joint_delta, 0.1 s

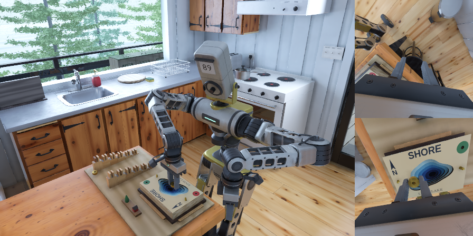R joints 114 -9 -113 70 -57 75 -110, 429 102 116, 0 0 -100, 0 -100 0, 27. L joints 132 72 -126 107 -77 91 159, 392 367 144, 0 0 -100, 80 61 0, 42. Torso joints 443. Base. Camera 927 770 802, -56 -71 -42, -77 63 -3

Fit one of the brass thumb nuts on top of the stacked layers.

R468417507397499518495473 L500500500501500500501500 B500500500
